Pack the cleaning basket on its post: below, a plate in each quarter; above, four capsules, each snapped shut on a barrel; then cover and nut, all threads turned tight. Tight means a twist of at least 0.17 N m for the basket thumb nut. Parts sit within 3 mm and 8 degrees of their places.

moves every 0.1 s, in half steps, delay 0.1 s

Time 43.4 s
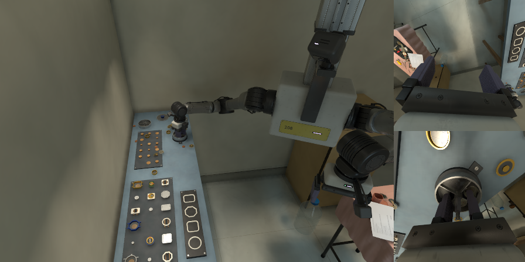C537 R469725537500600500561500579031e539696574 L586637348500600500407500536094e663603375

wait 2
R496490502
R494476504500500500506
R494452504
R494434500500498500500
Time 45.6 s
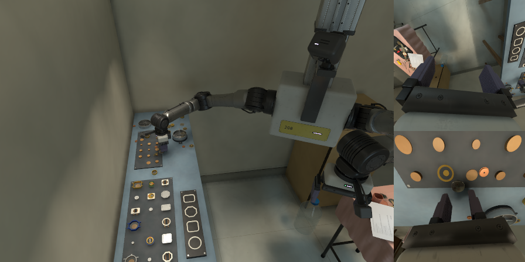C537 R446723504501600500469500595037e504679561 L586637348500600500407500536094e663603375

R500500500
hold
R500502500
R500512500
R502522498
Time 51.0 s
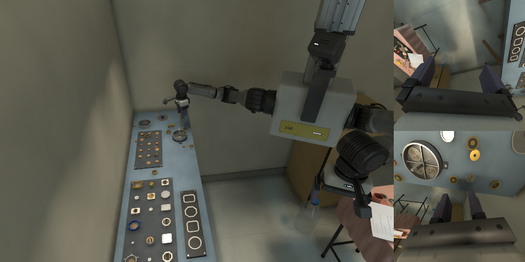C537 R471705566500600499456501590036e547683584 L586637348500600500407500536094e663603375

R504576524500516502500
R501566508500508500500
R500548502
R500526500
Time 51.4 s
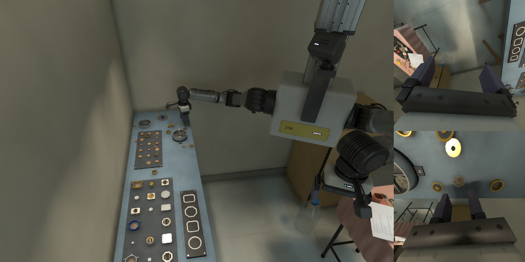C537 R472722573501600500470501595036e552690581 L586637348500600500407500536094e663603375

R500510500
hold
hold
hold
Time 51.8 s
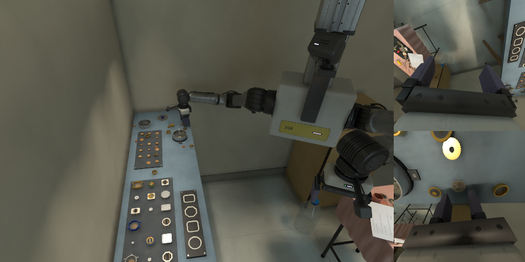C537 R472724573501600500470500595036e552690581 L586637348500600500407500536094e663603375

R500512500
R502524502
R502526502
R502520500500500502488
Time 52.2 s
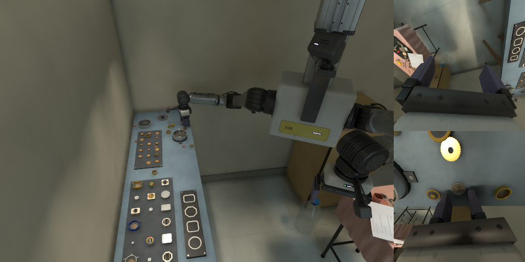C537 R473727573501600500469500595036e553691581 L586637348500600500407500536094e663603375

R500512500
R500506500500500500500
hold
hold
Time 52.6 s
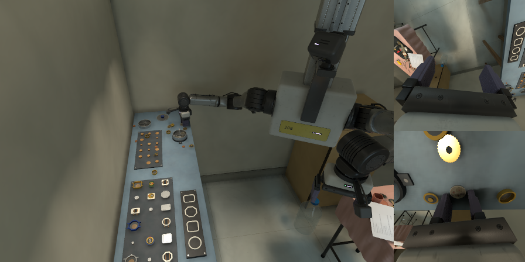C537 R473730574500600500469500595031e554692580 L586637348500600500407500536094e663603375

hold
hold
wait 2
R500492500
R500478500
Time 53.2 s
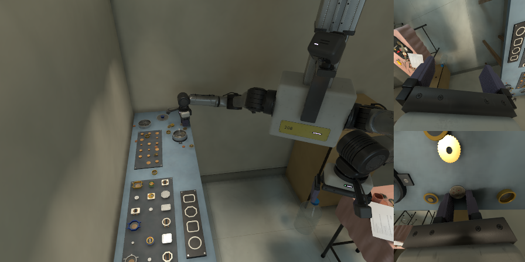C537 R473730573500600500469500595028e554692580 L586637348500600500407500536094e663603375

R498456500500502500500
R498436498500506500500
R495424484500520500500
R492422467500536500500
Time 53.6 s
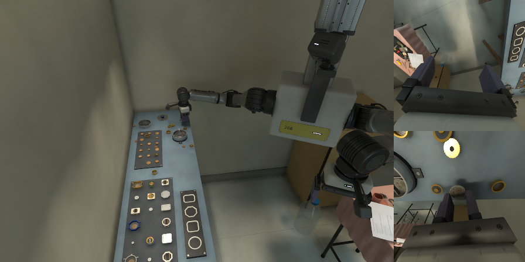C537 R472719573500600500473500596028e552689582 L586637348500600500407500536094e663603375

R488428443500548500500e455508485
R485438423500554498500e445508480
R482460413500558498500e447496487
R479484414500558500500e453494487
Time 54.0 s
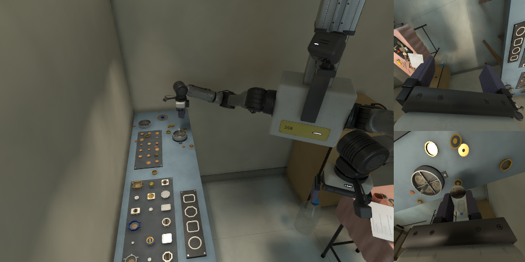C537 R469704559500600500510500600028e544689580 L586637348500600500407500536094e663603375

R481510419500558500500e461496487
R485532423498556500500e469502486
R490554445498548500500e487520483
R494568470500536502500
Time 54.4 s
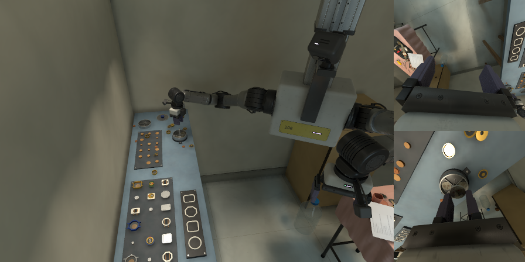C537 R465708542501600500550500587028e535688577 L586637348500600500407500536094e663603375

R499564488500520502500
R500548496
R500524500
R500508502
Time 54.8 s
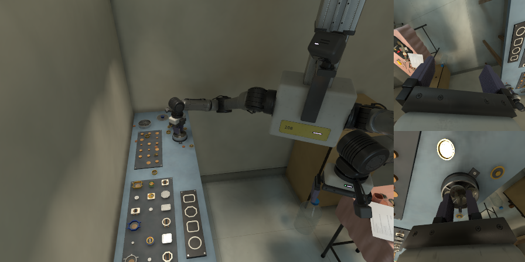C537 R465720539500600500561500579028e536694574 L586637348500600500407500536094e663603375

hold
hold
hold
R500510498
R502518498
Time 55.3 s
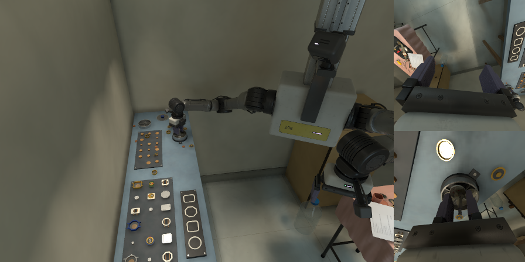C537 R465720539500600500561500580028e537695574 L586637348500600500407500536094e663603375

R504520498
R502516498500500500510
R500510498500500500503
hold
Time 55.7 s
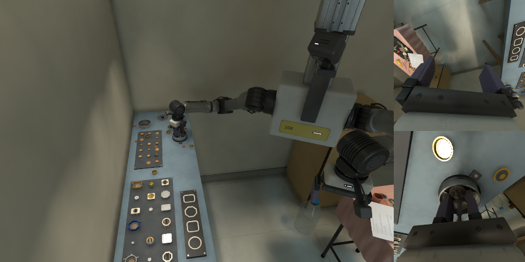C537 R466724539500600500561500579028e538696573 L586637348500600500407500536094e663603375

R500502500
hold
hold
hold
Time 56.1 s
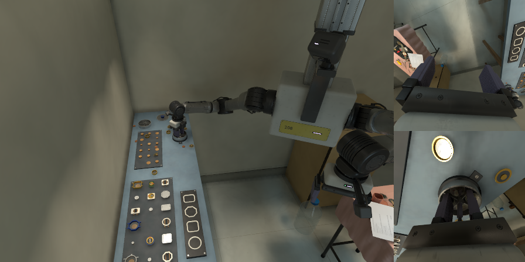C537 R466725539500600500561500579031e538696573 L586637348500600500407500536094e663603375

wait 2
R502488498
R500476498500500500488
R488460505500496500500
R473452514502492502500
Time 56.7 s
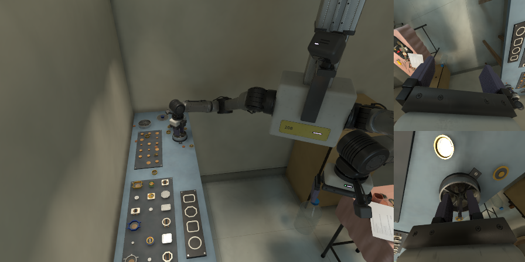C537 R465721539500600500560500580031e537696573 L586637348500600500407500536094e663603375

R446466531504484506500
R421486545505478508500
R408498552507474510500
R404500552507472512500
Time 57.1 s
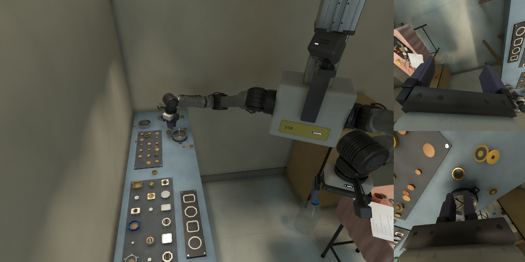C537 R452715546495600503549500587019e530689574 L586637348500600500407500536094e663603375

R404500554505470512500
R402500554505470512500e449482477
R402500554505472512500e444488468
R402500552503472514500e440492460
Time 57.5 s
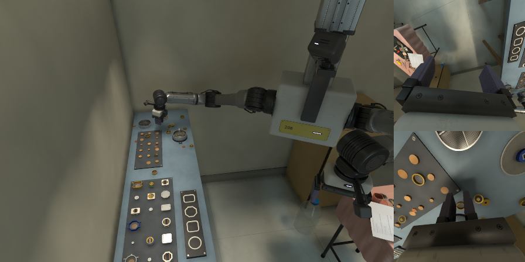C537 R431715558486599504529500596019e519683572 L586637348500600500407500536094e663603375

R404500554503472514500e438482460
R409502550503474512500
R427512539501478510500
R450522527501484508500
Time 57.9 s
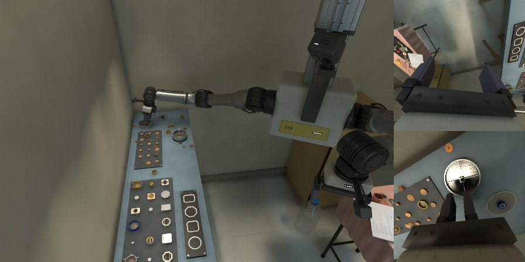C537 R411716569477597502509500600019e505678563 L586637348500600500407500536094e663603375

R477528515
R494526504
R500518500
hold
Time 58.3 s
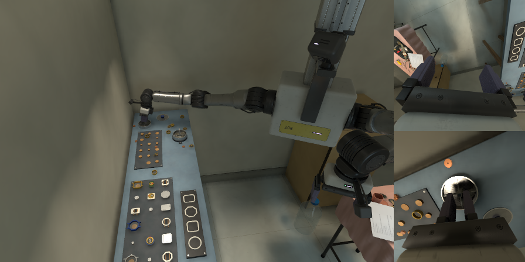C537 R407721572475597501504500600019e499676558 L586637348500600500407500536094e663603375

R500502502
hold
hold
hold
R500512498
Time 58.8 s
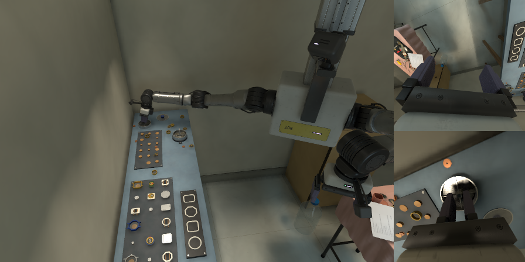C537 R407721572475597501504500600019e499676558 L586637348500600500407500536094e663603375

R500526498
R500528500
R500520500500498500489
R500512500
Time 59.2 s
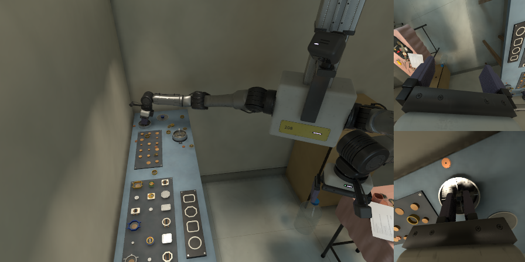C537 R407726572475597501504500600019e499678557 L586637348500600500407500536094e663603375

hold
hold
R500500500
hold
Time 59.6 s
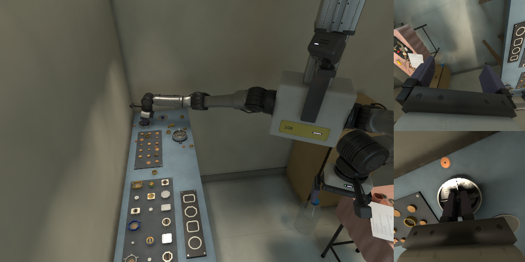C537 R407727572475597501504500600011e499678556 L586637348500600500407500536094e663603375

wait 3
R500490500
R500476500
R502452498
R510432493
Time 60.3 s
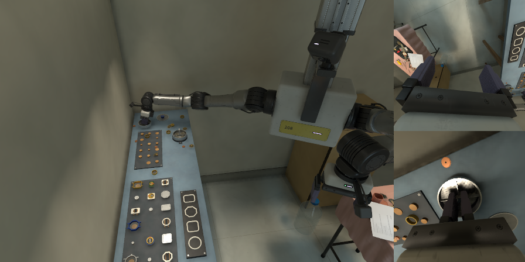C537 R407723572475597501504500600011e499677558 L586637348500600500407500536094e663603375

R531428482500498500500
R558436468500494500500e552526539
R579462459500494500500e564550532
R589484452498494498500
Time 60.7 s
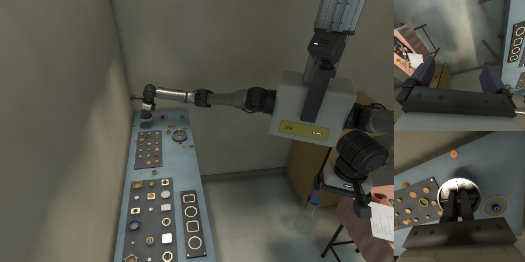C537 R416709566474597501501499600011e510682566 L586637348500600500407500536094e663603375

R594496448498492498500
R594500448498492498500
R594502448498492498500e567534520
R594504446498492498500e567522524
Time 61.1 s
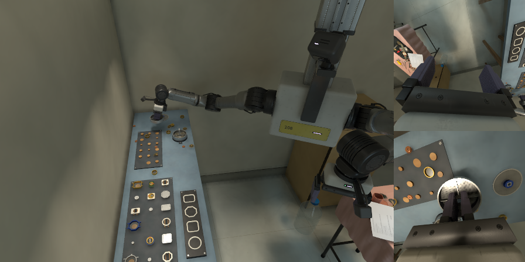C537 R433707557474597500497499600011e521689570 L586637348500600500407500536094e663603375

R594504446500490498500
R592502448500490498500
R587502450498492498500
R579502453498494498500
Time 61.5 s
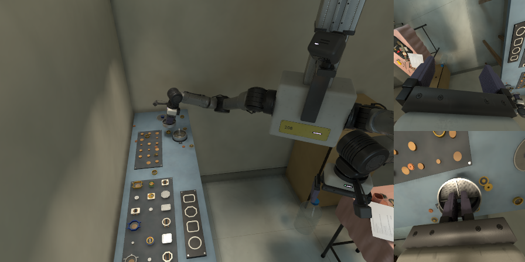C537 R456707544475597498490499599011e538696574 L586637348500600500407500536094e663603375

R554502467
R529502482498496500500
R511500491
R504500496
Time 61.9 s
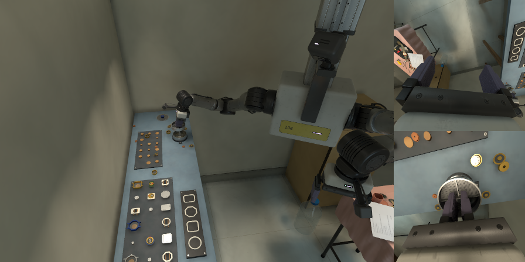C537 R466708538475597497487500599011e543698574 L586637348500600500407500536094e663603375

hold
hold
hold
R500504500
R500508500
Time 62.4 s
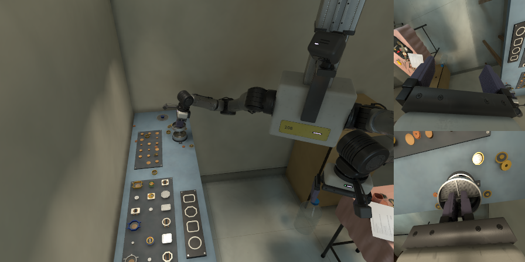C537 R467708538475597497487500599011e543698574 L586637348500600500407500536094e663603375

R500512500
R500514500
R502514500
R502516500
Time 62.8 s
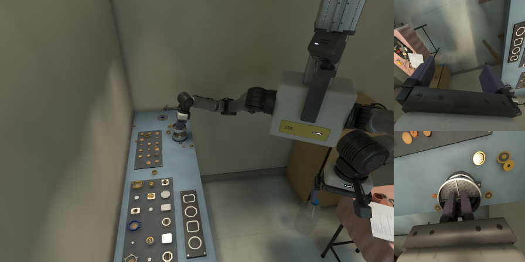C537 R467710538475597497487500599011e544699574 L586637348500600500407500536094e663603375

R500516500
R498516500
R500520500
R500524500
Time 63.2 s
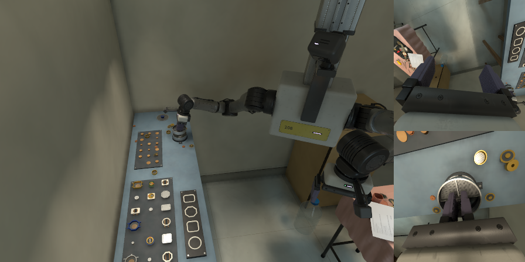C537 R467715538475597497487500599011e546700573 L586637348500600500407500536094e663603375

R500522500
R500520500500500500510
R500514500500500500504
R500510500
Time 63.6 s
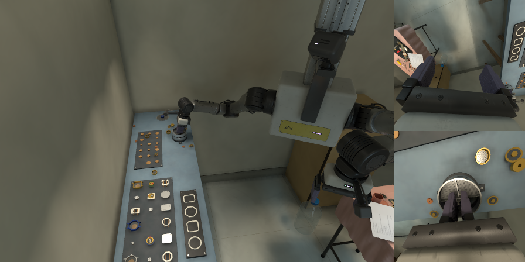C537 R467719538475597497486500599011e548702572 L586637348500600500407500536094e663603375

hold
hold
hold
hold
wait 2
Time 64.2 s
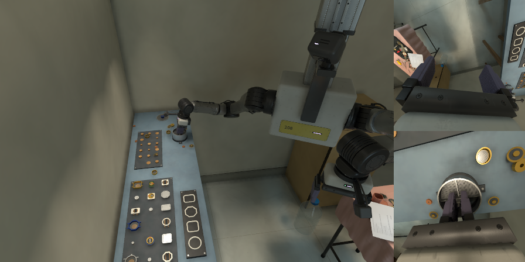C537 R467720538475597497487500599014e548702572 L586637348500600500407500536094e663603375

hold
hold
R500490500
R500476500500502500510
R496452502500508498500
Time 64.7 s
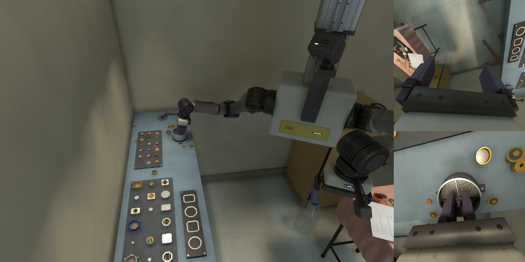C537 R467719538475597497487500599015e548702572 L586637348500600500407500536094e663603375

R492432503501518492500e457470511
R479430511501538484500e437446518
R465442518499556478500e425432517
R453466521496564476500e428442505
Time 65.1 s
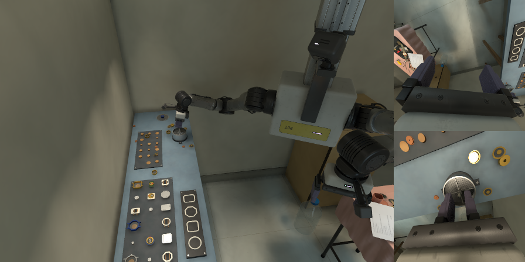C537 R464705540483599501508500600025e535691576 L586637348500600500407500536094e663603375

R448488523494566474500e433462490
R446498523490566475500e441464490
R447500521487566479500e447472485
R445500520485568481500e451484477
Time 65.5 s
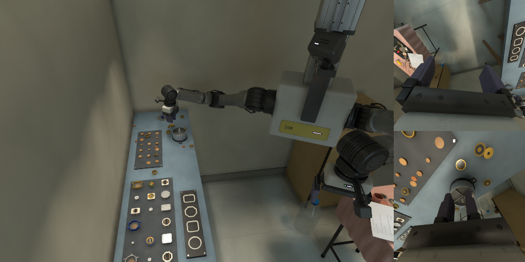C537 R454702544501600499550500587025e524684574 L586637348500600500407500536094e663603375

R445500518481566483500e455478481
R443500518479566485500e459480481
R443500520479566487500e462490475
R441500518477566490500
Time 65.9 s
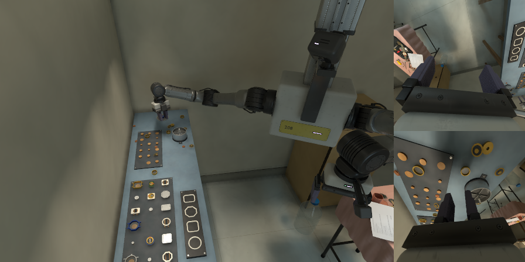C537 R441702548511598482586500551025e514680570 L586637348500600500407500536094e663603375

R439500516474566494500
R437500518474566498500
R435500520476566500500
R435498520476566504500
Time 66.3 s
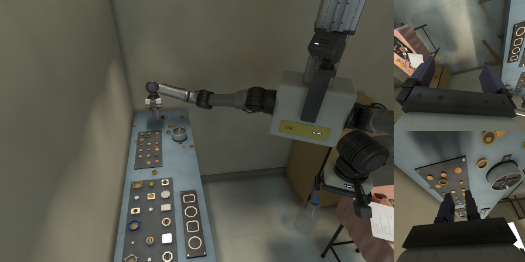C537 R428702552502592460600499504025e506679563 L586637348500600500407500536094e663603375

R433498520475566508500
R432498522477566513500
R432498526479568515500
R432498528479568517500
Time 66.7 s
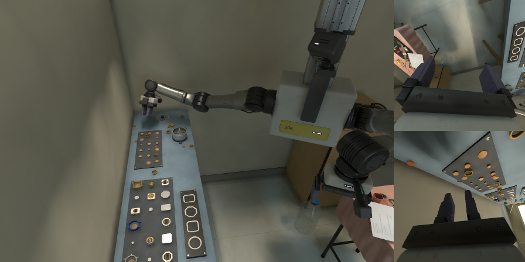C537 R412701558471581449586499450025e502681557 L586637348500600500407500536094e663603375

R432498528481566519500e503522488
R432502528484566523500e503530484
R434512530488568525500e502542470
R442536528490566525500
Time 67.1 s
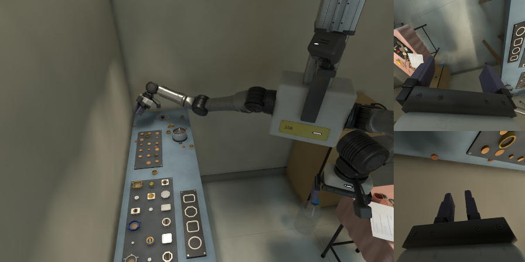C537 R399701563441569459557499418025e501685555 L586637348500600500407500536094e663603375

R452558525494562526500
R471574518497544518500
R488574507499524510500
R496556504
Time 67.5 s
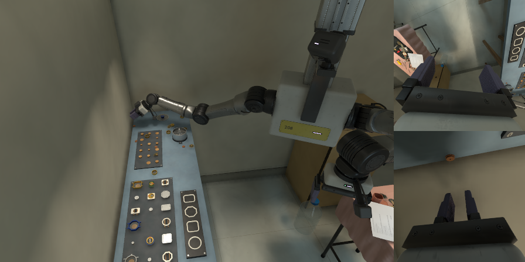C537 R388712568419556485518499402025e502694547 L586637348500600500407500536094e663603375

R500532502
R500514502502500502500
hold
hold
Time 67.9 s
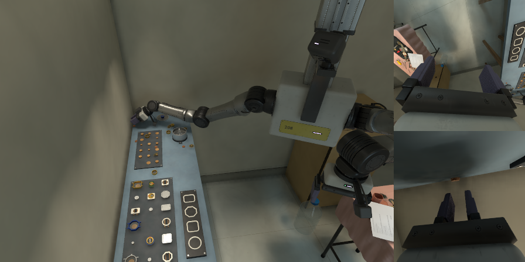C537 R388720569417555489513500401025e502697544 L586637348500600500407500536094e663603375

R500500500
R500500500
hold
R500502500
R496514500
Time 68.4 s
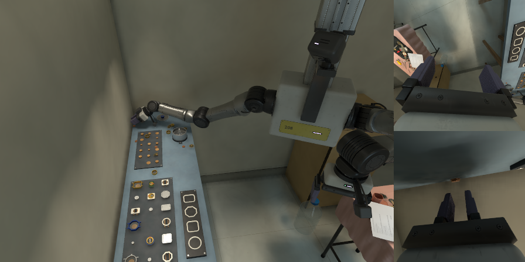C537 R388721569417554489513500401025e503697544 L586637348500600500407500536094e663603375

R492524501
R494526502
R498522502500500500488
R500512500
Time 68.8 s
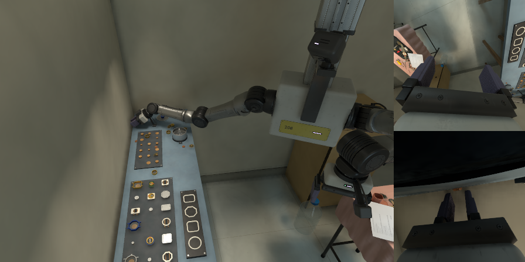C537 R387725569417554489513500401025e501696543 L586637348500600500407500536094e663603375

R500506500
hold
hold
hold
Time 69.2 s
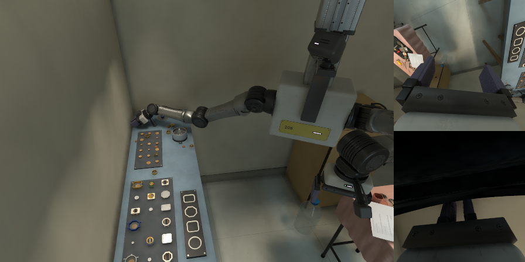C537 R387726569417554489514500401016e501696543 L586637348500600500407500536094e663603375

hold
hold
R504492500
R510480501
R520466497500496500500
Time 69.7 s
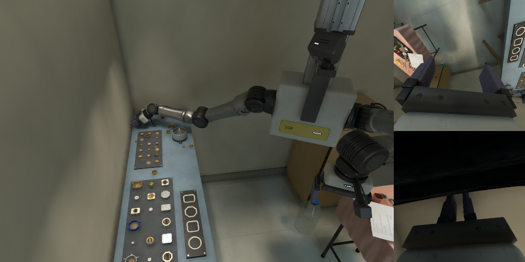C537 R387725569417555489513500401016e501696543 L586637348500600500407500536094e663603375

R533464490500490500500
R557476480500480500500e555540524
R582492469500470500500e572550527
R598502466498466500500
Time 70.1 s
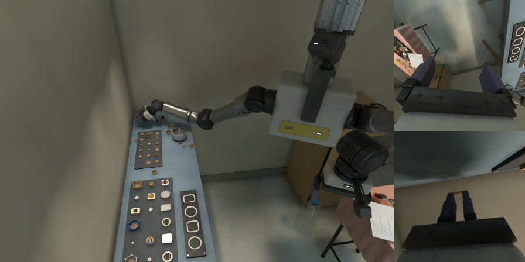C537 R397719566419555480524501403016e509703546 L586637348500600500407500536094e663603375

R601502464498464500500
R599500462500464500500
R599498464500464500500
R601500464498464500500
